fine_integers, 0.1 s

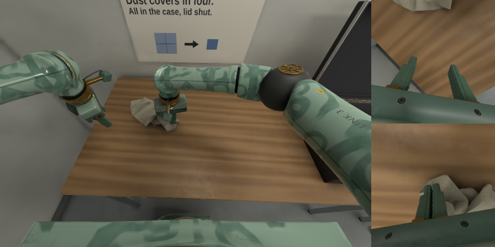R 492 55 80, 0 0 -100, -21 98 0, 2. L 447 282 164, 19 1 -98, -81 -56 -16, 55. Base. Head 0 54. Camera 145 0 547, 58 0 -81, 0 -100 0
49207,5496,8030,-3288,31223,49,189,44704,28225,16419,-26818,14268,-2511,5500,0,0,0,16,9491

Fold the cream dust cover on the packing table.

49289,5649,9191,-3297,31259,12,0,44695,28233,16402,-26820,14269,-2508,5500,4,-4,0,17,9484
